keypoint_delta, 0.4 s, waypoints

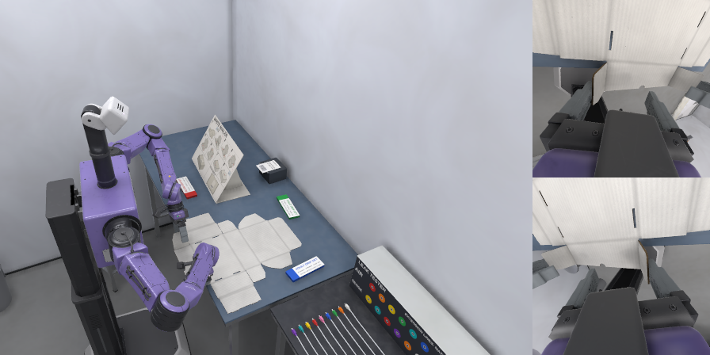R -206 1340 1097, -20 91 37, 42 42 -80, 88. L -314 1341 1295, 19 91 -37, 43 -42 -80, 94. Base. Camera 2222, 3 61 79, 100 -4 0

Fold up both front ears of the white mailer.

R479508539502501497497498504 L520508461499502505504498495 B500500500
